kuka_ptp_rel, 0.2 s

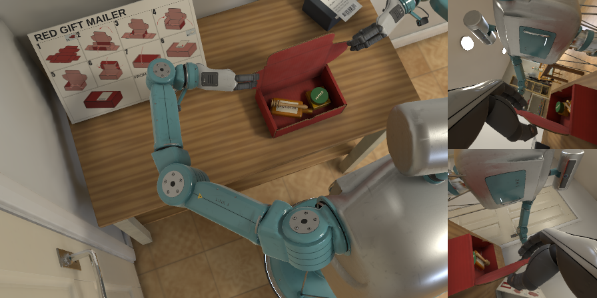R joints 54 45 -47 77 138 -81 -116, 478 -164 969, 16 73 -67, -52 64 56, 45, tips 15 17 124, 21 76 125, 4 77 125. L joints 63 38 -53 63 138 -91 -120, 500 154 971, 8 -73 -68, 61 58 -55, 45, tips 15 -17 125, 21 -76 126, 4 -77 126. Torso joints 299. Base. Camera 41 438 2139, 26 -13 -96, -42 -91 1

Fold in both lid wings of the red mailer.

R: PTP_REL {A1 -0.26, A2 -1.81, A3 -0.48, A4 -1.20, A5 -1.06, A6 0.64, A7 -0.70}
R: GRIP(45.3)
L: PTP_REL {A1 -0.18, A2 -2.04, A3 -0.40, A4 -1.93, A5 -0.95, A6 -0.09, A7 -1.17}
